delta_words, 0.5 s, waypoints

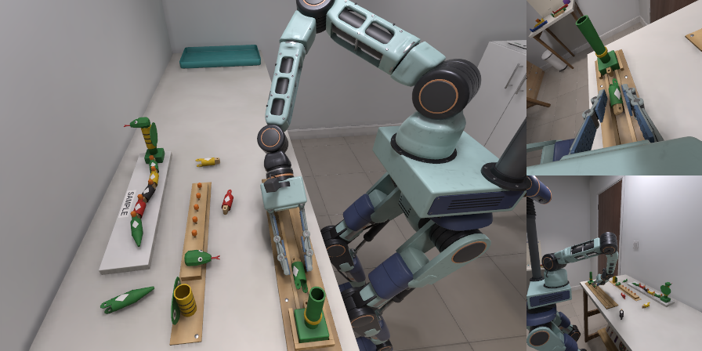R 68 540 360, 17 63 -76, -98 16 -9, 36. Base. Camera 589, -1 63 77, 100 1 0

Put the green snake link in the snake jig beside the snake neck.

R left 1 down 6 away 1 tipaway 1 tipright 7 B500500500
